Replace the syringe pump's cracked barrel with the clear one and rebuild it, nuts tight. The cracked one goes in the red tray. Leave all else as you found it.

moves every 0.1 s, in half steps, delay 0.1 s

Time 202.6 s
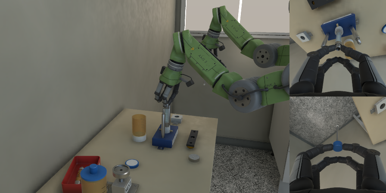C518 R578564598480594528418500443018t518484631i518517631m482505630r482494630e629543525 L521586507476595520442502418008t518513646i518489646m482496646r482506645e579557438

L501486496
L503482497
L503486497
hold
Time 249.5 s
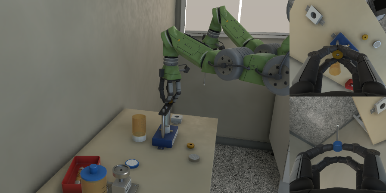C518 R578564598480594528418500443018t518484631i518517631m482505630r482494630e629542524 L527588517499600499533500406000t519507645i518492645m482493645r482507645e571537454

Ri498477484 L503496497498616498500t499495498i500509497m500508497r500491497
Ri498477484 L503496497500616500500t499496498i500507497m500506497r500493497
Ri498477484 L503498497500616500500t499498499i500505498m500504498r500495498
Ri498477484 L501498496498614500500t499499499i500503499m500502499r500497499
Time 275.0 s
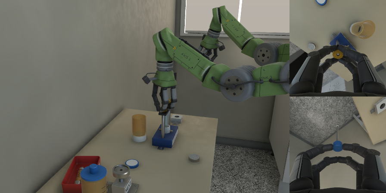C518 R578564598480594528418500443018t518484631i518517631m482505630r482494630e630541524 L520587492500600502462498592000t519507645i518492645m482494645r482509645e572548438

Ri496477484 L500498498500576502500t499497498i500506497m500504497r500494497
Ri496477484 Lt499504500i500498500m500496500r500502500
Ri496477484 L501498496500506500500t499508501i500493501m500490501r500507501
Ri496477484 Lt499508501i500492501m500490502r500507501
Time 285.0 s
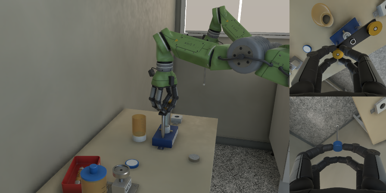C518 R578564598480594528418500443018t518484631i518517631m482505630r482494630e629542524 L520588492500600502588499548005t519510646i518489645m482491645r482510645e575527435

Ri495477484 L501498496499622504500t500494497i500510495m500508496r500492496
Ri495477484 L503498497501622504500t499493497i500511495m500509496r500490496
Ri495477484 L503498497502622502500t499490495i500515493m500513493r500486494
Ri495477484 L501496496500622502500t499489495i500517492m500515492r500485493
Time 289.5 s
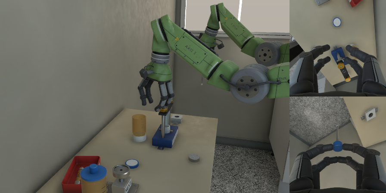C518 R570561586478594525427500432018t518484631i518517631m482505630r482494630e629540520 L508575468487599507422486561039t519528646i518472647m482472647r482528646e575546426

R428472385496462499500i495477484e475494474 L467486425508470510500
R428478385498464500500i495477484 L481490455505482507500
R426482384498466502500i495477484 L492496480502492502500
R429486383498468502500i495477484
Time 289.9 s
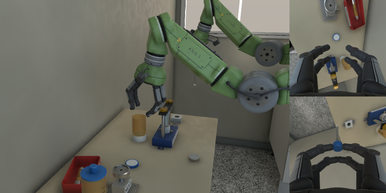C518 R555555561473595517448501415018t518484631i518517631m482505630r482494630e624538513 L500572452478597510412476540039t519528646i518472647m482472647r482528646e576548419

R429494381500470502500i495477484
R427498380500470502500i495477484
R427498380499472504500i495477484e465496470
R429498383499472504500i495477484e463492470
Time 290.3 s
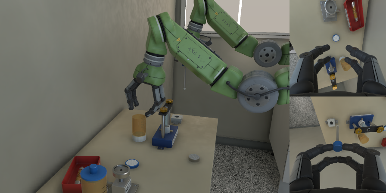C518 R539554536470595511468500405018t518484631i518517631m482505630r482494630e618538507 L500572451478597510411476539039t519528646i518472647m482472647r482528646e576548419

R430498387499474504500i495477484e459494471
R435500394499476504500i495477484
R450506418499480504500i495477484 L502498500
R467516444499486504500i495477484
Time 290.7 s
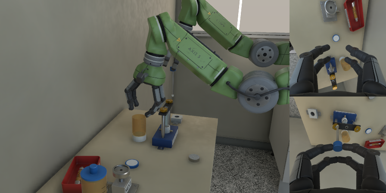C518 R524554512467594505486500401018t518484631i518517631m482505630r482494630e610536500 L500572451478597510411476539039t519528646i518472647m482472647r482528646e576548419

R485526472499494504500i495477484
R498528491i495477484
R502518500i495477484
Ri495477484
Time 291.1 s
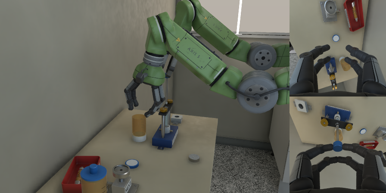C518 R519559504465594503492500400018t518484631i518517631m482505630r482494630e608539497 L500572451478597510411476539039t519528646i518472647m482472647r482528646e576548419

Ri495477484
Ri495477484
Ri495477484
Ri495477484
R506498501i495477484 L504498501
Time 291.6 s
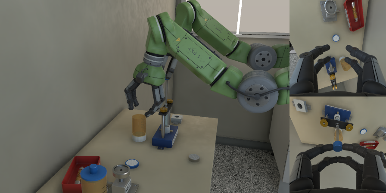C518 R519560505465594503492500400018t518484631i518517631m482505630r482494630e608540498 L500572451478597510411476539039t519528646i518472647m482472647r482528646e576548419

Ri495477484 L505498503
Ri495477484
R504498501i495477484
Ri495477484
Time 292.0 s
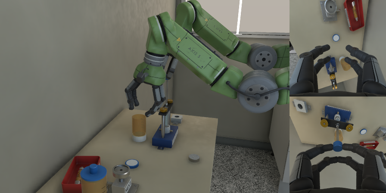C518 R519560505465594503492500400018t518484631i518517631m482505630r482494630e608540498 L500572451478597510411476539039t519528646i518472647m482472647r482528646e576548419

Ri495477484
R502500500i495477484
R504504499i495477484
R504508499i495477484
R504510499i495477484
R504510501i495477484
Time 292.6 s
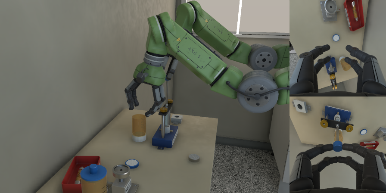C518 R520561505465594503492500400018t518484631i518517631m482505630r482494630e609540498 L500572451478597510411476539039t519528646i518472647m482472647r482528646e576548419

R504508501i495477484
R502506500i495477484
Ri495477484
Ri495477484
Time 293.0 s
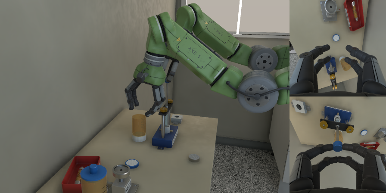C518 R520563505465594503492500400018t518484631i518517631m482505630r482494630e609542498 L500572451478597510411476539039t519528646i518472647m482472647r482528646e576548419

Ri495477484
Ri495477484
R504502501i495477484
R504512501i495477484
R504524501i495477484
R502536498i495477484
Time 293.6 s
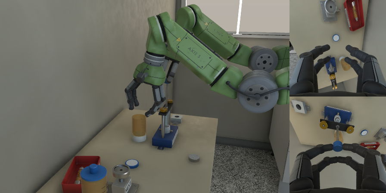C518 R520564505465594503492500400018t518484631i518517631m482505630r482494630e609542498 L500572451478597510411476539039t519528646i518472647m482472647r482528646e576548419

R502546500i495477484
R502554500i495477484
R504554501i495477484
R504548499i495477484
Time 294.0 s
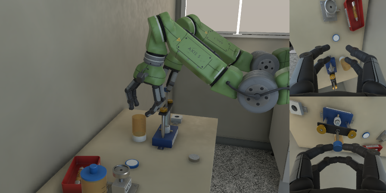C518 R519574505465594503492500400018t518484631i518517631m482505630r482494630e611547497 L500572451478597510411476539039t519528646i518472647m482472647r482528646e576548419

R504536499i495477484
R502526500i495477484
R502516500i495477484
R504514501i495477484
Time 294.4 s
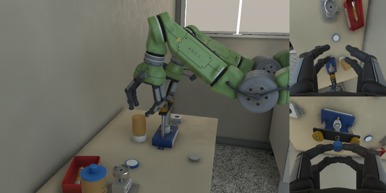C518 R520582505465594503492500400018t518484631i518517631m482505630r482494630e614551497 L500572451478597510411476539039t519528646i518472647m482472647r482528646e576548419

R504510501t500507496i497487493m500489493r500511493
R502504500t500501500i500499500m500499500r500501500
Rt500499500i500501500m500501500r500499500
Rt500498500i500502500m500502500r500498500
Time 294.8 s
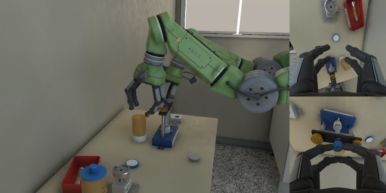C518 R520585505465594503492500400018t518483631i518517631m482505631r482494631e614553497 L500572451478597510411476539039t519528646i518472647m482472647r482528646e576548419

Rt500497500i500502500m500502500r500498500
Rt500497500i500503500m500503500r500498500
Rt500493500i500508500m500512500r500488500
Rt500490500i500511499m500518499r500482499
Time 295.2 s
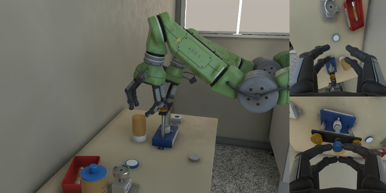C518 R520585505465594503492500400024t518481631i518520631m482508631r482492631e614553497 L500572451478597510411476539039t519528646i518472647m482472647r482528646e576548419

Rt500494500i500508499
Rt500498500i500503500m500510500
Rt500501499i500498500r500496500
hold
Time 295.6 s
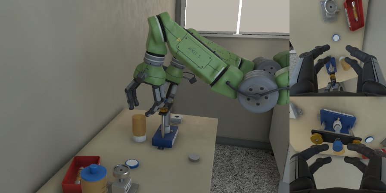C518 R520585505465594503492500400041t518473631i518529630m482525630r482475630e614553497 L500572451478597510411476539039t519528646i518472647m482472647r482528646e576548419

hold
hold
hold
R504482501t500495500i500505500m500505500r500495500
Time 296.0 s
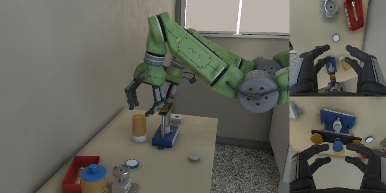C518 R520585505465594503492500400037t518474630i518527631m482526631r482474630e614553497 L500572451478597510411476539039t519528646i518472647m482472647r482528646e576548419

R504464501t500491505i500510507m500511507r500489507
R509446508500502500500t500490508i500511508m500511508r500489509e492492500 Le511472496
R518440520500504500500r500492507
R538446545500512500500t500497503
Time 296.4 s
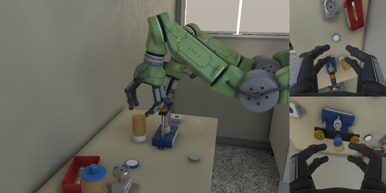C518 R520578505465594503492500400054t518466635i518535636m482535636r482465636e613551497 L500572451478597510411476539039t519528646i518472647m482472647r482528646e577546419

R555460569500518498500
R564468583500522498500
R566472584500522500500
R552478564500518500500t500499501
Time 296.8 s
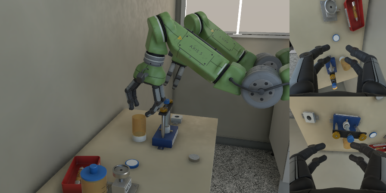C518 R530569518465593507481500402060t518463638i518538639m482538639r482462639e617549501 L500572451478597510411476539039t519528646i518472647m482472647r482528646e578545418

R534486542500510498500
R516494520500506498500
hold
hold
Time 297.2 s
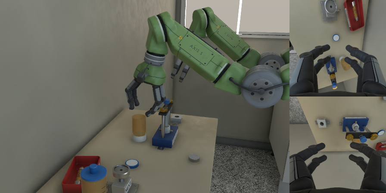C518 R537566528466594510472500404061t518462639i518538639m482538639r482462639e621549503 L500572452478597510411476539039t519528646i518472647m482472647r482528646e578545418

hold
hold
hold
hold
